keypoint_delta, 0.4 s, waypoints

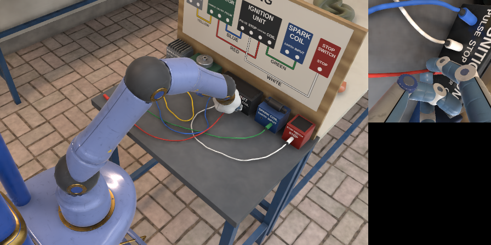R 205 875 899, 23 81 53, 68 -53 51, 14, tips 0 28 100, 8 -1 146, -9 0 146. Base. Camera 910, 4 73 68, 100 -5 0

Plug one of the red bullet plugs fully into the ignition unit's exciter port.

R511499511497502497503498501t500500501i496509499m506508499 B500500500
